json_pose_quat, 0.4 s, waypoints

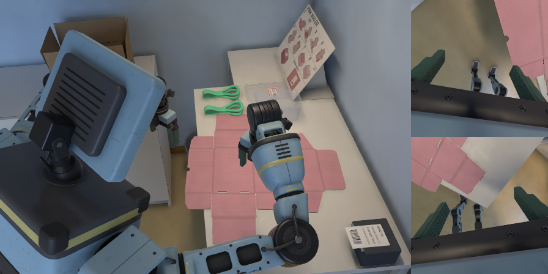R 513 -238 319, 0 0 -100, 0 -100 0, 110. L 563 221 162, 1 -1 -100, 2 -100 1, 110. Base. Camera -131 -646 1172, 53 50 -69, 65 -76 -5
{"right": {"position": [0.513, -0.238, 0.319], "rotation": [0.001, -1.000, 0.000, -0.002], "gripper": 0.110}, "left": {"position": [0.563, 0.221, 0.162], "rotation": [0.004, 1.000, 0.012, 0.007], "gripper": 0.110}, "base": [0.000, 0.000, 0.000]}

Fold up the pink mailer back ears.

{"right": {"position": [0.514, -0.237, 0.318]}, "left": {"position": [0.564, 0.222, 0.162]}, "base": [0.013, 0.027, -0.052]}
